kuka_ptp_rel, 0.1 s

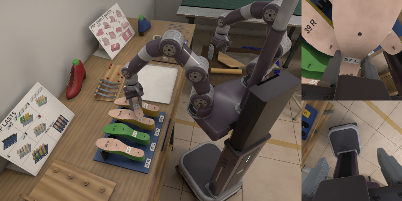R joints -11 -14 26 114 0 54 11, 322 -135 1110, 0 0 -100, 0 -100 0, 94. L joints 46 15 18 106 -11 48 -46, 275 454 1030, -17 3 -98, -15 -99 0, 39. Torso joints 739. Base. Camera -467 724 1946, 60 -29 -75, -48 -88 -4

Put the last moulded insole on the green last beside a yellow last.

L: PTP_REL {A1 3.22, A2 0.16, A3 0.01, A4 -0.24, A5 0.81, A6 0.36, A7 2.47}
L: GRIP(29.5)
